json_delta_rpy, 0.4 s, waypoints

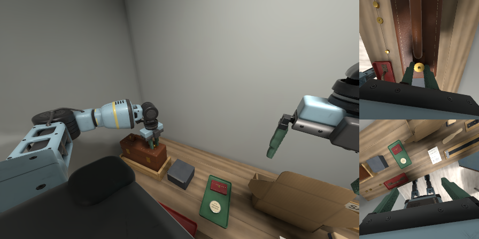R 360 -44 469, 0 0 -100, 0 -100 0, 110. L 394 470 200, 0 -1 -100, 100 -4 0, 25. Base. Camera 95 56 658, 67 53 -51, 62 -78 0

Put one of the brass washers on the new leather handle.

{"left": {"position": {"x": 0.1, "y": -0.1, "z": -3.4}, "grip": 0.32}, "base": {"forward": 0.0, "left": -0.1, "turn_left": 0.0}}
